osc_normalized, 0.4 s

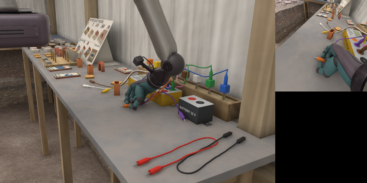R 405 -10 -1, -47 4 -88, 9 100 0, 10, tips 17 29 106, 18 65 108, 7 43 74, -10 40 66, -21 39 59. Base. Camera 28 -824 352, 43 85 -31, 89 -45 1

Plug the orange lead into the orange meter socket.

[0.003, 0.002, -0.010, 0.000, 0.007, 0.003, 0.80, 0.000, 0.000, 0.000, 0.000, 0.000, 0.000, 0.000, 0.000, 0.000, 0.000, 0.000, 0.000, 0.000, 0.000, 0.000, 0.000, 0.000, 0.000]
